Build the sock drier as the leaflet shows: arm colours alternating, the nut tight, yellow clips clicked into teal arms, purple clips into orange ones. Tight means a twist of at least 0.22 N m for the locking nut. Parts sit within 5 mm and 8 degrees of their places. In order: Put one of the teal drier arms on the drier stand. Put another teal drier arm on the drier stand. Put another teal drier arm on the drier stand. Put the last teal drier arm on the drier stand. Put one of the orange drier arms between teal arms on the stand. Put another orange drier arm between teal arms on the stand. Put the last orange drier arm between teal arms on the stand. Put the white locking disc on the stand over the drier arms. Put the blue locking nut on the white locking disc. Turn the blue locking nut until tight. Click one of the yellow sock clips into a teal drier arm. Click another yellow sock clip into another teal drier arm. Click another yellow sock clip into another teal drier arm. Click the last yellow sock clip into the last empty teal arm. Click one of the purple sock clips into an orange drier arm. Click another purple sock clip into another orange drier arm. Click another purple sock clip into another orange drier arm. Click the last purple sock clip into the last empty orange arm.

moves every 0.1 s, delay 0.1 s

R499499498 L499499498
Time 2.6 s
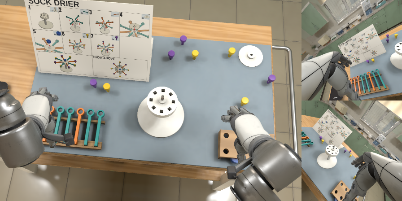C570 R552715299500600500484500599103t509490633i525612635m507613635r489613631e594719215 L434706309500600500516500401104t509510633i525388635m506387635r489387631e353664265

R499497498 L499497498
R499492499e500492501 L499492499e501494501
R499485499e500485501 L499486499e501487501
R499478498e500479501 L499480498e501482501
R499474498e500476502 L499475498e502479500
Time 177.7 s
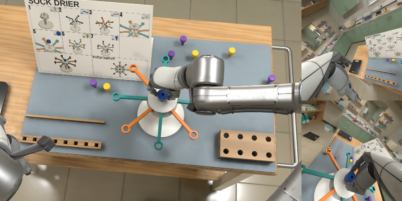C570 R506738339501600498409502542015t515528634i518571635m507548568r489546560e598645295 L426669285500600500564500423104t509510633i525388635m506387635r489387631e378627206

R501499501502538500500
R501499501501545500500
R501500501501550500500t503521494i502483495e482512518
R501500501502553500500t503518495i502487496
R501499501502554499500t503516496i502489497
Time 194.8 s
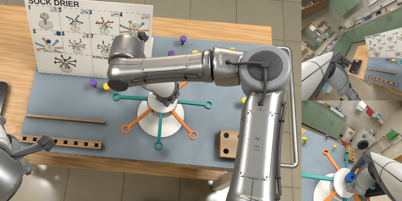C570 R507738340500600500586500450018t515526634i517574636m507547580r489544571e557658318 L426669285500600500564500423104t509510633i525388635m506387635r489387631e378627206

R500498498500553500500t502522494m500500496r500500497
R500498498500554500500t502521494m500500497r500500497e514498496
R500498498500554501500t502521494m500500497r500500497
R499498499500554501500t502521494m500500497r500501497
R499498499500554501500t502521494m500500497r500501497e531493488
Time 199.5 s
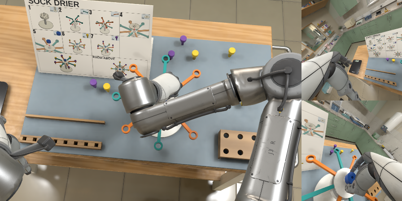C570 R506739340499600499577501563025t514521634i517577635m507548570r489545562e570660314 L426670285500600500564500423104t509510633i525388635m506387635r489387631e378627206

R500498498501492500500t500501500m499500506r500499506
R500498499501481500500
R500498499501467500500m500501503r500499503
R500499498500455500500
R501499498500448500500
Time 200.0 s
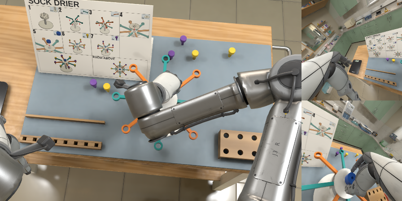C570 R506739340500600500558500582027t514521634i516581635m506547579r489544570e576659312 L425670285500600500564500423104t509510633i525388635m506387635r489387631e378627206

R501499498500446501500
R500499498500445502500e538480472
R499499498500445502500
R499498498500446502500
R501498498500447501500
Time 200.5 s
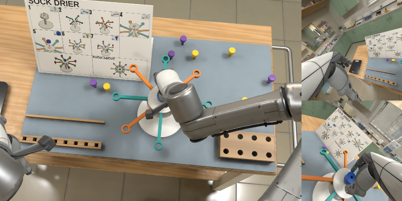C570 R506739340501600500464501593027t514521634i516581635m507547580r489544571e595651299 L426669285500600500564500423104t509510633i525388635m506387635r489387631e378627206

R501498498500454502500
R500497499499464502500
R500497500499471502500e493490503
R500498499500474501500
R500498499501474500500
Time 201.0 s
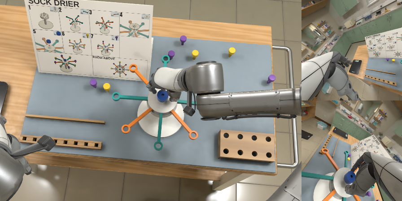C570 R507739340500600499409501542027t514521634i516581635m507547580r489544571e598645295 L426670285500600500564500423104t509510633i525388635m506387635r489387631e378627206

R500499498500473500500
R499498497499472500500
R498498497499472499500
R499499497499466499500e478507518
R499499497499456499500
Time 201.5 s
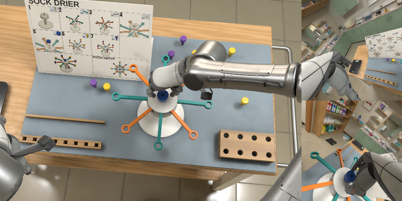C570 R507739340500600500400500494027t514521634i516581635m507547580r489544571e592644299 L426670285500600500564500423104t509510633i525388635m506387635r489387631e378627206

R498497498499448500500
R499498498499446500500e461517526
R501499498499445499500
R501499498500445498500e455514523
R501500498500446498500
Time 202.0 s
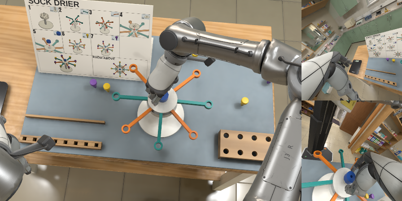C570 R506738339498600500444499417027t514521634i516581635m507547580r489544571e576650310 L425670285500600500564500423104t509510633i525388635m506387635r489387631e378627206

R501499499500446498500
R502500499500445498500e462509513
R501500499501445498500
R500499499501446498500
R501499499501446498500e480503505
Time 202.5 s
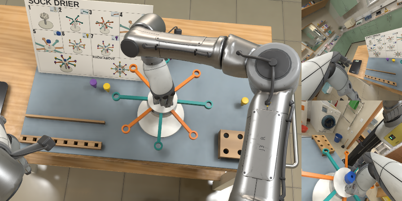C570 R507739339498600499540500408027t514521634i516581635m507547580r489544571e559654317 L425670285500600500564500423104t509510633i525388635m506387635r489387631e378626206

R501499500502451498500
R500499499502461499500
R500499499501474499500
R501499499501488499500
hold
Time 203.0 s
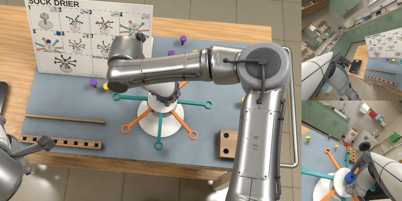C570 R507738339500600499593500463027t514521634i516581635m507547580r489544571e556655318 L426669285500600500564500423104t509510633i525388635m506387635r489387631e378627206

hold
hold
hold
Rt500503500i500497500
Rt501505500i500496500
Ri500496500
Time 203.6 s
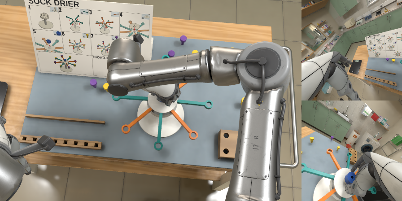C570 R507739340500600500594500465025t514522634i516579635m507547580r489544571e556655318 L426670285500600500564500423104t509510633i525388635m506387635r489387631e378627206

Rt501504500i500496500
Rt501504500i500496500
Rt500499500i500496500
Rt500501500i500500501
Rt501509498i501493498m500500498r500500499
Rt501518496i502484496m500500496r500500497
Rt502523493i503479493
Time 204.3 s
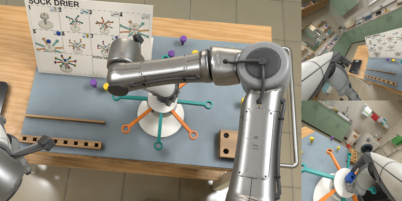C570 R507739340500600500594500465019t514526634i517574636m507547580r489544571e556655318 L426670285500600500564500423104t509510633i525388635m506387635r489387631e378627206

R500499498500506500500t502522494m500500497r500500497
R500499498501518500500t502523494i503480494m500500497r500500497
R500499498501531500500t502523494m500500497r500500497
R500500498500542500500t502523494m500500497r500501497e497501501
R500500499500549500500t502523494m500500497r500501497
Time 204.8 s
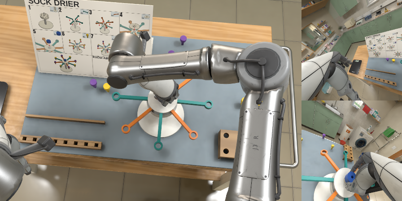C570 R507739340500600501582500443016t515528634i517572635m507547574r489544566e556655318 L426669285500600500564500423104t509510633i525388635m506387635r489387631e378627206

R500499499500552500500t502522494m500500497r500501497
R500500498500552500500t502521493i502479493m500500497r500501497e517500495
R500500498500552501500t502521494m500500497r500501497
R500500498500552501500t502521494m500501498r500501498
R499499499500552501500t502522494m500501498r500501499e529493489
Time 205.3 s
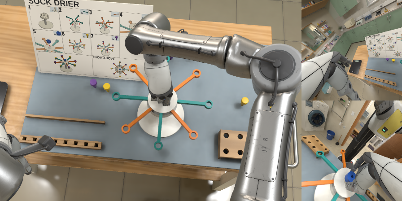C570 R507739339501600500503500400015t515528634i517573635m507547570r489546561e564654316 L426670285500600500564500423104t509510633i525388635m506387635r489387631e378627206

R499499499500552501500t502521494
R499500500500552501500t502522494
R499500500501552501500t502521494e534487480
R499500500501552501500t502521494
R499500501501548501500t502521494
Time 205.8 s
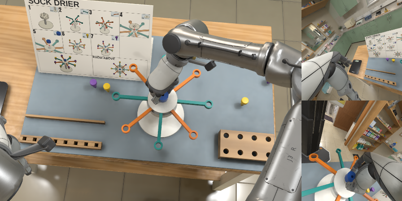C570 R507739339502600499420501440016t515529634i517573635m507548568r489547560e582648307 L426669284500600500564500423104t509510633i525388635m506387635r489387631e378627206

R500500501501541501500t502522494
R500500501502536501500t502522494e515488486
R500500502502533501500t502521494
R500500502501529501500t502521494
R500500501501523501500t502522494i502480494
